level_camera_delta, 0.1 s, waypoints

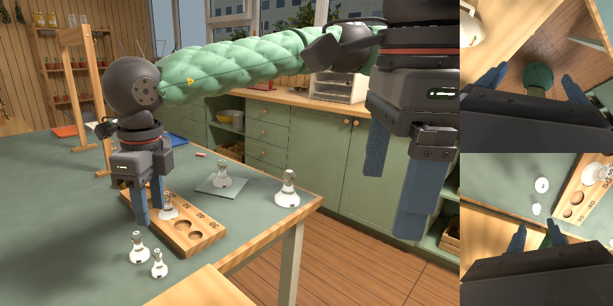R -140 262 401, 0 100 0, 24 0 97, 42. L 161 138 244, 0 100 0, 24 0 97, 110. Camera 406, 0 36 93, 100 1 0

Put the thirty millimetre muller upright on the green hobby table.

done
